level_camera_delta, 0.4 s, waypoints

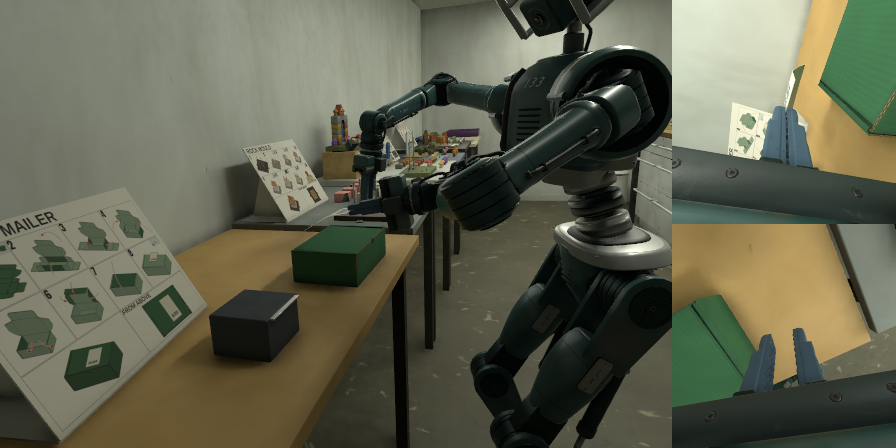R 77 243 1328, -11 99 8, 57 0 82, 20. L 28 211 991, -93 17 33, 16 98 -6, 0. Base. Camera 393, -1 24 97, 100 6 0

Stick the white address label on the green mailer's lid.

R500500500 L522505643500501500499 B500500500
